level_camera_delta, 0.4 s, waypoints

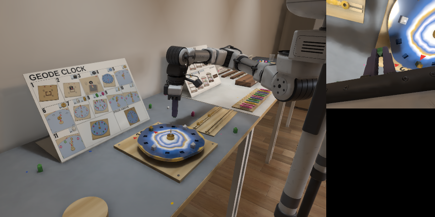R 52 341 780, -1 100 1, -16 1 -99, 11. Base. Camera 426, 1 38 92, 100 -1 0

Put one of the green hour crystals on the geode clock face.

R494508456500499500489 B500500500
